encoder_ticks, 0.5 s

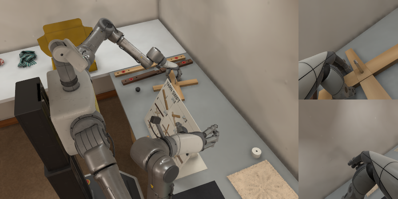R joints 12 62 55 130 -95 91 -93, 423 -369 456, 53 73 -43, 81 -59 0, 104, tips 9 -10 133, 25 112 135, 7 113 135, -11 113 131. L joints 65 76 -100 102 35 -19 75, 668 375 20, 3 -12 -99, -98 17 -5, 35, tips 14 -23 134, 25 -74 136, 7 -74 135, -11 -74 132. Torso joints 690. Base. Camera 122 -864 1125, 20 70 -69, 94 -33 -6
2184,2755,2674,3521,964,3085,988,104,9,-10,133,25,112,135,7,113,135,-11,113,131,2791,2917,915,3204,2449,1833,2900,35,14,-23,134,25,-74,136,7,-74,135,-11,-74,132,690,0,0,2048

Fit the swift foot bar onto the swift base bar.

2184,2755,2674,3521,963,3085,988,104,9,-10,133,25,112,135,7,113,135,-11,113,131,2796,2919,909,3202,2463,1845,2895,44,14,-18,134,25,-81,136,7,-81,135,-11,-81,132,690,0,0,2048
